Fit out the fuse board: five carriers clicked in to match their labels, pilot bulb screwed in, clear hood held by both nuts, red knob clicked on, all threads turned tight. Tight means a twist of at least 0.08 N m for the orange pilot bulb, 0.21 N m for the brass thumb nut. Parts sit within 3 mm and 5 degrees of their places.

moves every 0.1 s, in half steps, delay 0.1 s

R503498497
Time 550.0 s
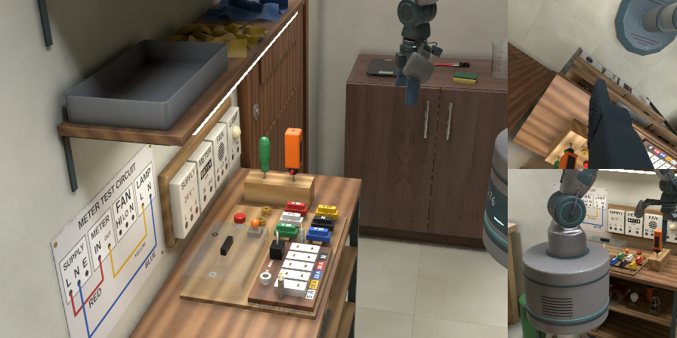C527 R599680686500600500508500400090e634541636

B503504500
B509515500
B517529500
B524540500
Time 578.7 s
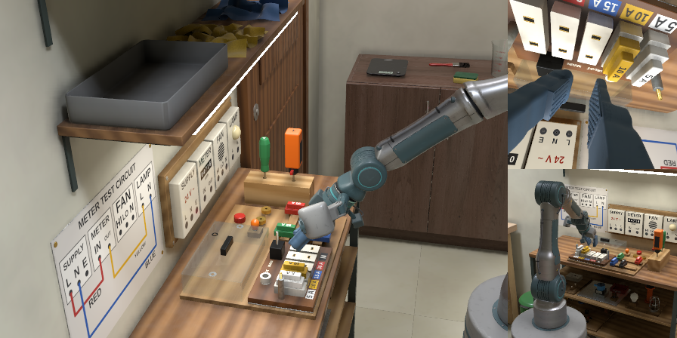C527 R514722581439579507475490404024e635621566

R552520603506504497500
R549522601
R544522588504502498500
R538520574506502500500
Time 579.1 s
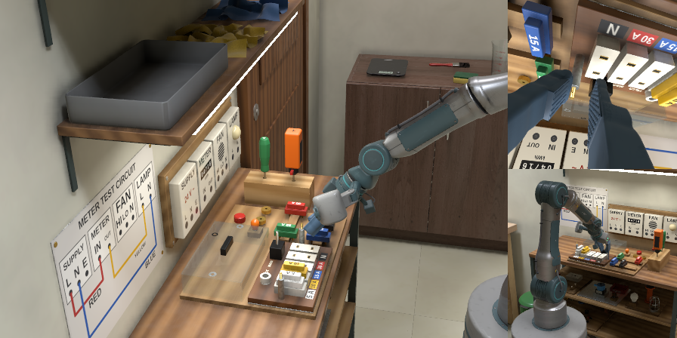C527 R524725601440579510473492404024e638621569

R528516552
R519512533504502498500
R511506518
R506502508
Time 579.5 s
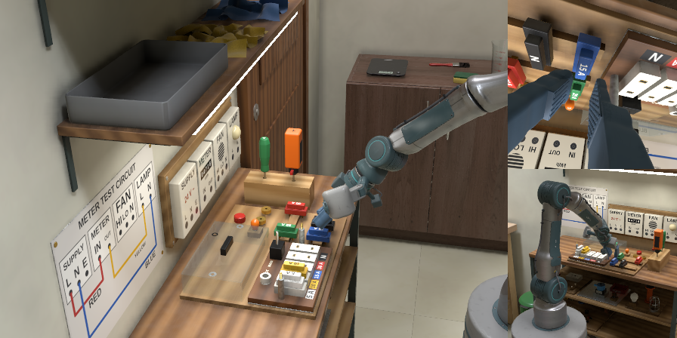C527 R530729613440579513473495404024e637621571

R504498504
hold
hold
R501498499
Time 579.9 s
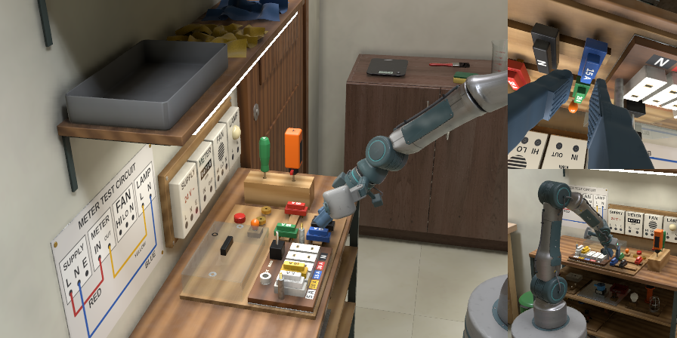C527 R531729615441580513472496404024e637621571

hold
hold
hold
R503498497
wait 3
R490510499
R480520501
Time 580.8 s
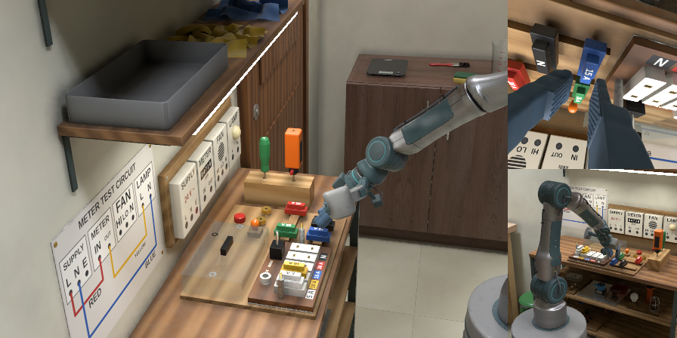C527 R530729614441580513472496404024e637621571

R479526503
R486524504
R497516503
R500508503
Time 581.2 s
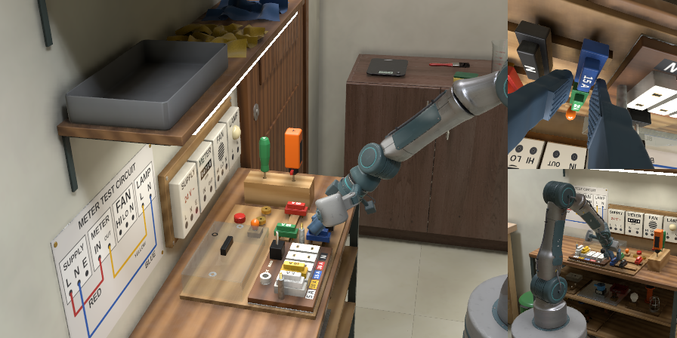C527 R527734615441580513472496404024e631622574

hold
R503500500
hold
hold
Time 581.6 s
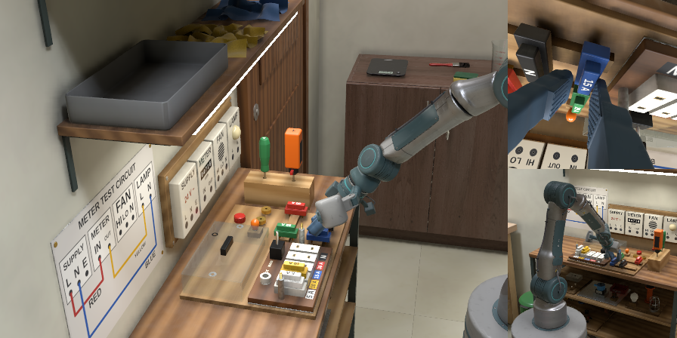C527 R527736616441580513472496404024e630623575

R503500500500500500477
hold
hold
hold
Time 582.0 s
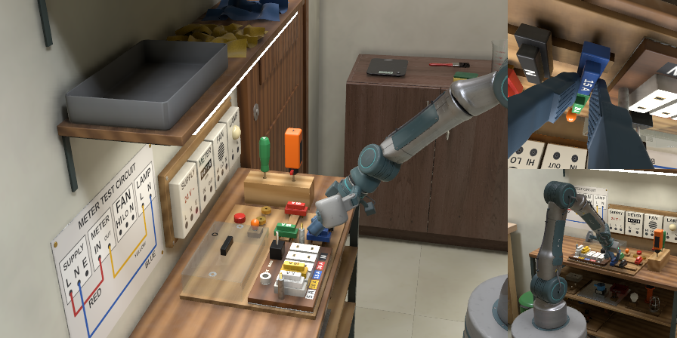C527 R527735616441580513472496404014e630623575

hold
hold
R501498499
R501488499
R503470497
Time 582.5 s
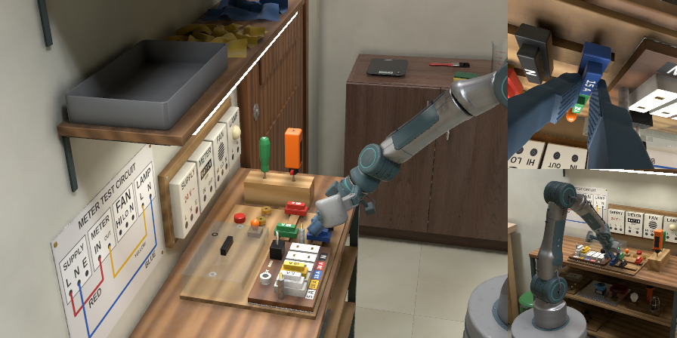C527 R527735616441580513472495404013e630623575

R499440489
R494418476
R488410462499500499500
R483416453497500500500
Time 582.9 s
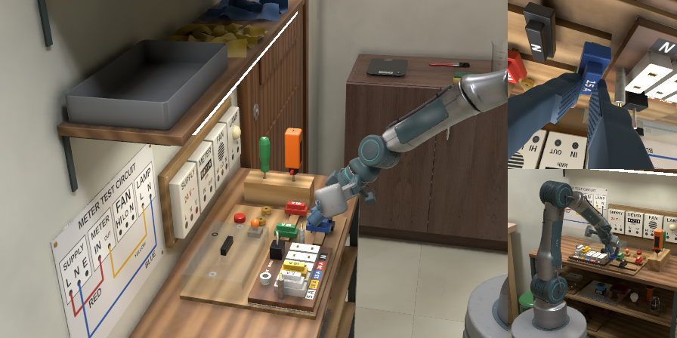C527 R526725613441579513472495404013e636621571

R482434446
R479458443499498501500
R474488433497498503500
R470512422496498502500
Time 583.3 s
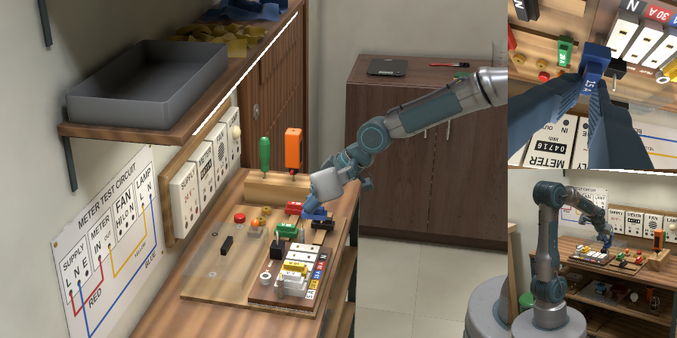C527 R522712603441580512473495404013e641620568

R469530415496498502500
R469538415496496502500
R474538428
R480534442
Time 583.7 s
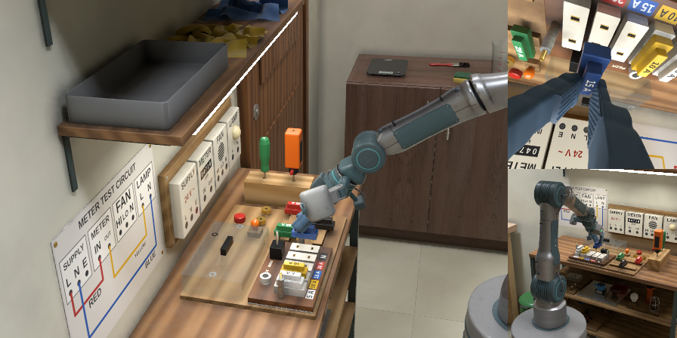C527 R516716589440580510473493404013e636621567

R488528462
R495520479
R501512493499500501500
R503504497
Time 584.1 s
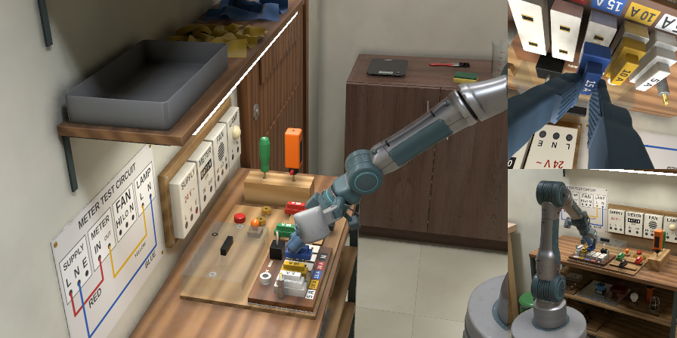C527 R511724579440579509475492404013e631622566

R501502499
hold
hold
hold
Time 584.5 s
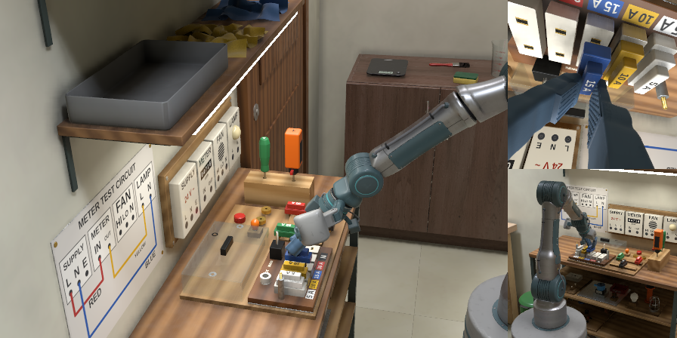C527 R511725578439579509475491404013e630622566

hold
hold
R504496501
R503496503
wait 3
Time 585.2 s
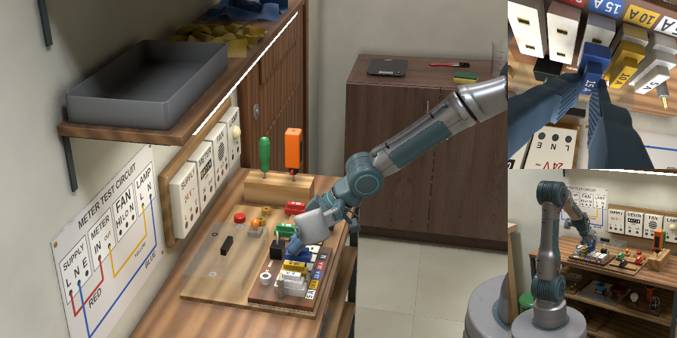C527 R511725578439579509475491404013e630622566

R501502499496500502500
R500506500493498502500
R500506500
R500504500
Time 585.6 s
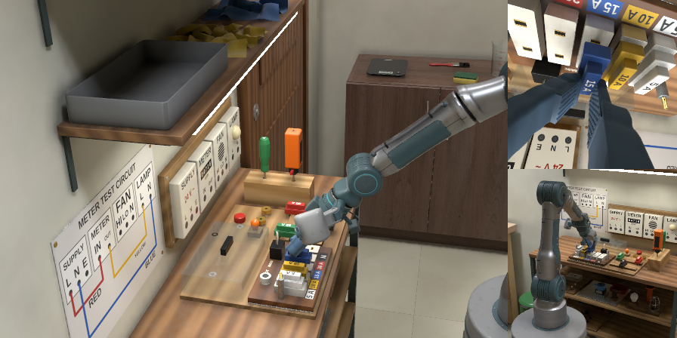C527 R511726578439579506475488404013e630622567

R501504499
R503504500
hold
hold
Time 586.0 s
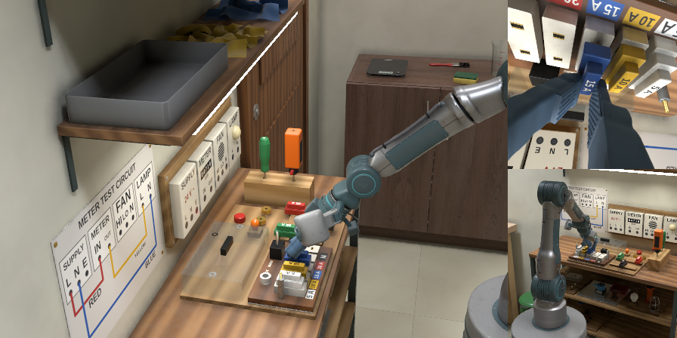C527 R511727578439579506475488404013e629622567

hold
R503508500
R503516500
R503522500
R503522500
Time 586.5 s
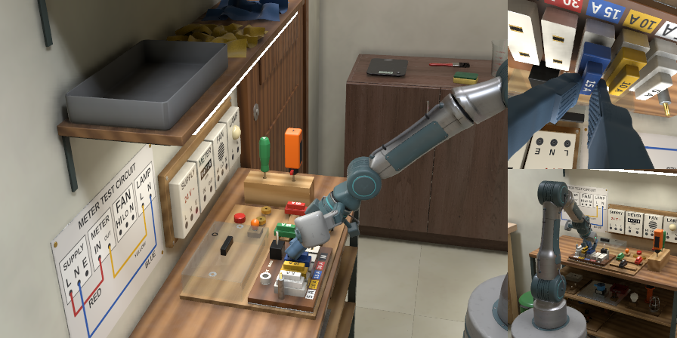C527 R511728579438579506475488404013e628622567

R501524499
hold
R503510500
R503502500
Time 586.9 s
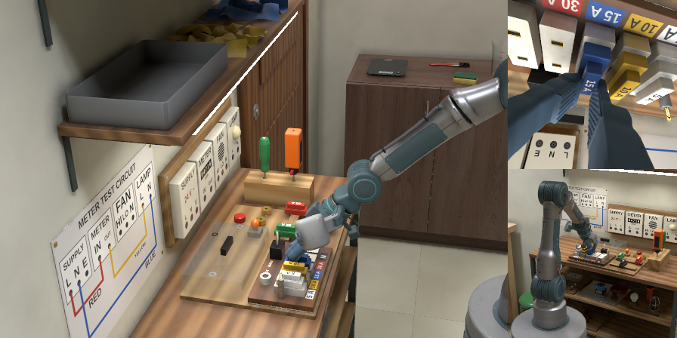C527 R511729578438578506475488404013e627623567

R503496500
R503492500
hold
R503492500500500500500
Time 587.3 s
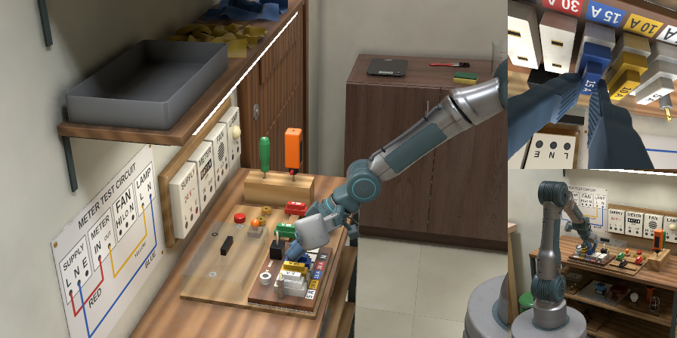C527 R511729579439579506475488404013e628623567

hold
hold
R503492500500500500510
hold
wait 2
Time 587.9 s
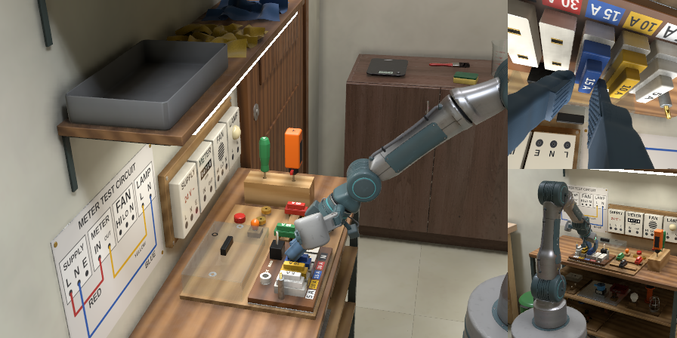C527 R511728578438578506475488404024e628622567

R503496500
R503480500
R501460501
R502454515
